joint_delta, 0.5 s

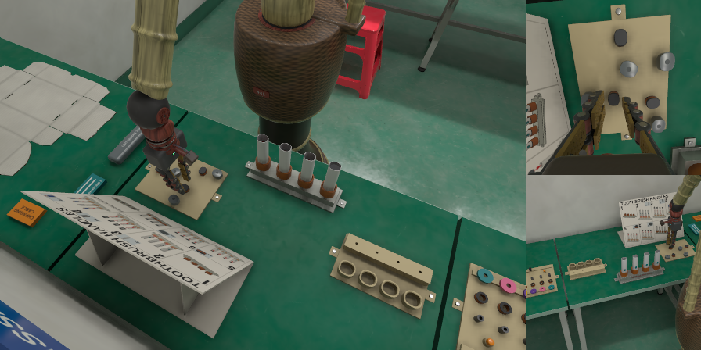R joints 1 30 39 81 0 31 88, 615 -14 54, -1 0 -100, -100 -1 1, 30. Torso joints 298. Base. Camera 895 424 787, -47 -29 -84, -50 86 -2

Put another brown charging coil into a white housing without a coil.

R500511504495500491500500 B500500500
